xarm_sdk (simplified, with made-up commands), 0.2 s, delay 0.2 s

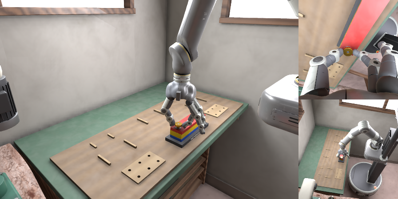R 438 136 105, 0 0 -100, -87 -49 0, 27, tips 0 -27 176, 30 95 176, 0 23 178, -30 95 177. Base. Camera -1 708 516, 67 -62 -40, -68 -73 0
arm.set_servo_cartesian([438.0, 135.7, 104.9, 179.9, 0.2, -60.5])
arm.set_gripper_position(149)
arm.move_thumb(0.0, -26.5, 176.1)
arm.move_index(30.3, 95.1, 175.9)
arm.move_middle(0.0, 23.4, 178.1)
arm.move_ring(-30.3, 94.9, 176.6)
base.move(0.0, 0.0, 0.0)

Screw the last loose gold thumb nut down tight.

arm.set_servo_cartesian([438.2, 135.0, 105.0, 179.8, 0.0, -60.3])
arm.set_gripper_position(189)
arm.move_thumb(0.0, -30.6, 176.1)
arm.move_index(30.3, 109.6, 167.9)
arm.move_middle(0.0, 27.2, 178.2)
arm.move_ring(-30.3, 108.4, 169.6)
